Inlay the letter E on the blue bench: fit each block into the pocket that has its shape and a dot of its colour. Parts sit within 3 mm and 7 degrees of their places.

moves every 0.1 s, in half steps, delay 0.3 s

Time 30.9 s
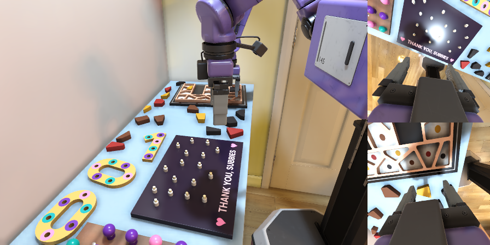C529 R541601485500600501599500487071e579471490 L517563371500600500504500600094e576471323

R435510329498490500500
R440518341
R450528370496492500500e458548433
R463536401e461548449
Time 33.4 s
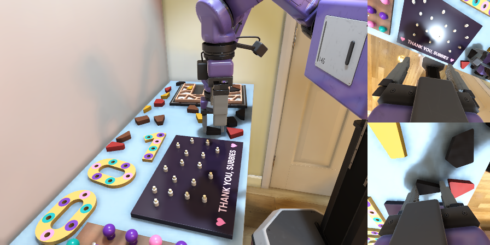C529 R522614437500600500600500496054e560488458 L517563371500600500504500600094e576471323

R560460615502430498500e542452609
R572472636502418498500e547458626
R579480648502412498500e554466636
R584486651502410498500e563474639
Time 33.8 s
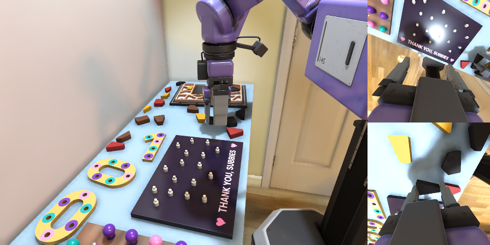C529 R526605445499600500599501512054e565480465 L517563371500600500504500600094e576471323

R588488653502410500500
R588490655502410500500
R586492653500410500500
R583498647502410498500e613514637
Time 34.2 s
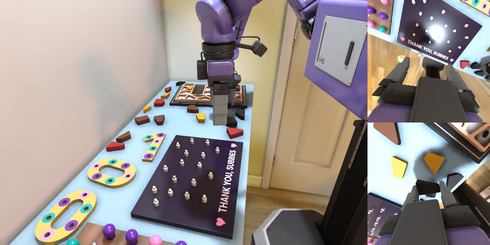C529 R537602467500600500584500554054e572474484 L517562371500600500504500600094e576471323

R576506636502412498500
R564520611502424498500
R550528584502440498500
R531530551502462498500
